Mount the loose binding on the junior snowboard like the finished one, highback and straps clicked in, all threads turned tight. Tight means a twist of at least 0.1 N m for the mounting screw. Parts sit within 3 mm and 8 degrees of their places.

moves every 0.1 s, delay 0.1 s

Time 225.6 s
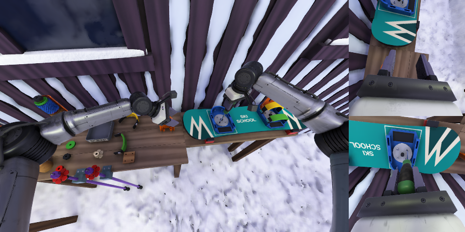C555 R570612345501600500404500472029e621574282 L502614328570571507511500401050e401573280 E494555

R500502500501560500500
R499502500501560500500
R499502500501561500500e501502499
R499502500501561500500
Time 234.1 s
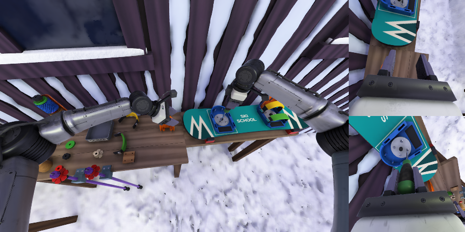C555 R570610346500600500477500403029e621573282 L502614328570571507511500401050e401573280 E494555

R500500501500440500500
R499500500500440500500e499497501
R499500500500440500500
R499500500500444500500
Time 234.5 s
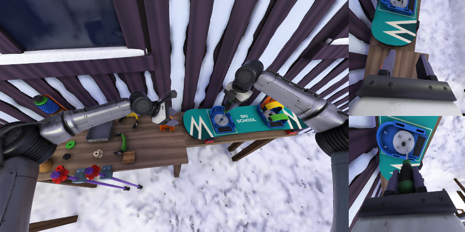C555 R570611346500600500559500419029e621573283 L502614328570571507511500401050e401574280 E494555

R500504500500463500500
R500506500500489500500
R501505500500521500500
R500502500500545500500e501501499
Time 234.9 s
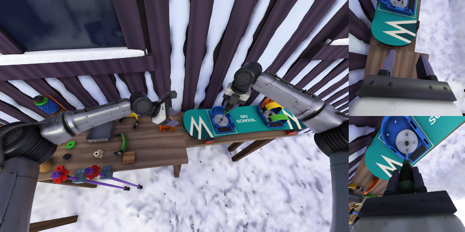C555 R570612346500600500585500447029e621574283 L502615328570571507511500401050e401573280 E494555

R500502500501557500500
R500502500501559500500
R501502500501560500500e502501498
R500502500500560500500
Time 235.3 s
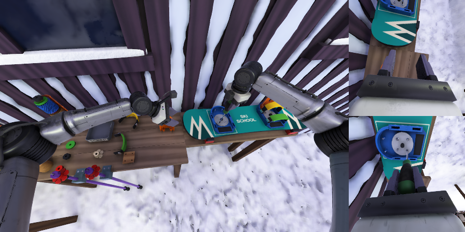C555 R570612346500600500523500403029e621574283 L502614328570571507511500401050e401573281 E494555

R500502500500560500500
R500502500501560500500
R500502499501559500500e502501498
R500502499501559501500
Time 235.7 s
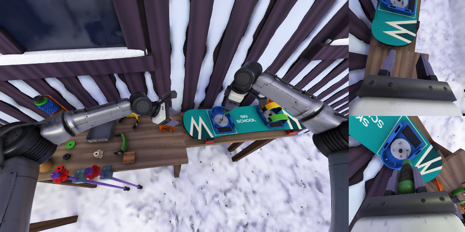C555 R570612346501600500443500418029e621575283 L502615328570571507511500401050e401573280 E494555

R500502500501560501500
R500502500501560500500e501502499
R499502500501560500500
R500502500501560500500
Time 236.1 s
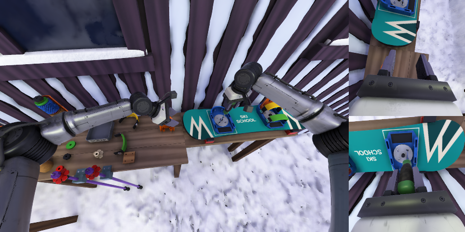C555 R570612345501600500401501487029e621575282 L502615328570571507511500401050e401574280 E494555

R500502500501560500500e501502499
R500502500501560500500
R499502500501560500500
R499502500501560500500e501501499
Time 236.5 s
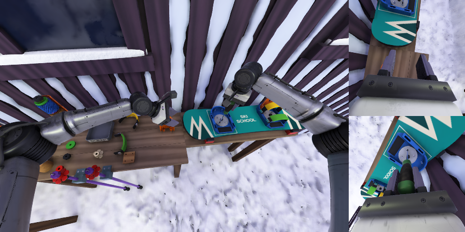C555 R570612345500600499418501557029e621576282 L502615328570571507511500401050e401573280 E494555

R499502500501559500500
R499502500501560500500
R499502500501560500500
R499502500501556500500e500501500
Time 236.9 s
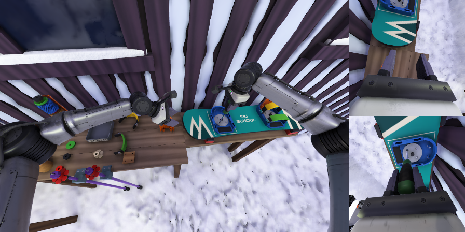C555 R570612345500600499488501599029e621576282 L502614328570571507511500401050e401573280 E494555

R500502501501536500500
hold
hold
R500502500501501500500
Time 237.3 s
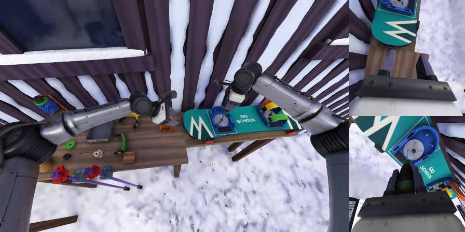C555 R570612345500600500539500592029e621577283 L502614328570571507511500401050e401573280 E494555

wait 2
R500498500
R500495500500497500500
R500494500500479500500
R501497501500459500500
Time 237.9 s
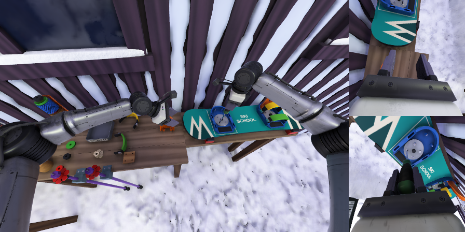C555 R570611345500600500535500594029e621576283 L502614328570571507511500401050e401573281 E494555

R501499500500448500500
R501500500500445500500e501496500
R500500500500445500500
R501500500500445500500
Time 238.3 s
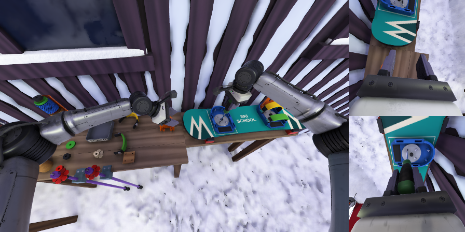C555 R570610345500600500463500593029e621575282 L502614328570571507511500401050e401573280 E494555

R501500500500445500500
R501501500500449500500
R500503500500467500500
R500506500500489500500
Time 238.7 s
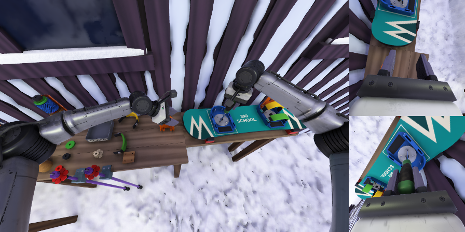C555 R570610345500600500410500544029e621575282 L502614328570571507511500401050e401573280 E494555

R500505500500513500500e500499500
R499503501500529500500e500497500
R499502500500537500500
R499502500501536500500
